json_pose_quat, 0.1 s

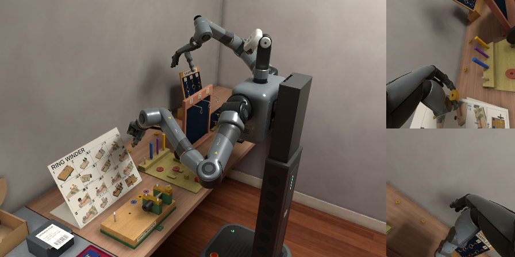R 500 -67 432, 0 0 -100, 100 0 0, 96, tips 17 -13 122, 29 106 123, 6 107 125, -18 107 121. L 481 369 198, 31 21 -93, -72 69 -8, 11, tips 16 -26 123, 25 -63 125, 6 -45 63, -14 -42 57. Base. Camera -501 1527 1069, 44 -76 -47, -85 -52 4
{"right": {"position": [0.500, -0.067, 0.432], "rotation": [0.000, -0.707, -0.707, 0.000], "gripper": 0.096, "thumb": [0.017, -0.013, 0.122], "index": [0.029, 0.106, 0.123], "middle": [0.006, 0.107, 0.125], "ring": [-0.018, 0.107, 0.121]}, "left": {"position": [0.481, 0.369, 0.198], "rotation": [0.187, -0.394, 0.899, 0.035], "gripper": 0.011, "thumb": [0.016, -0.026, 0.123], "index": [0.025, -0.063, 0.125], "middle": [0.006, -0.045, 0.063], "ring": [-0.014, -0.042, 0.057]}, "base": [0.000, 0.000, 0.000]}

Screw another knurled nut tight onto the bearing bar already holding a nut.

{"right": {"position": [0.501, -0.067, 0.432]}, "left": {"position": [0.433, 0.396, 0.196], "rotation": [0.185, -0.374, 0.908, 0.034], "gripper": 0.000, "thumb": [0.019, -0.043, 0.119], "index": [0.024, -0.046, 0.119], "ring": [-0.013, -0.042, 0.057]}}
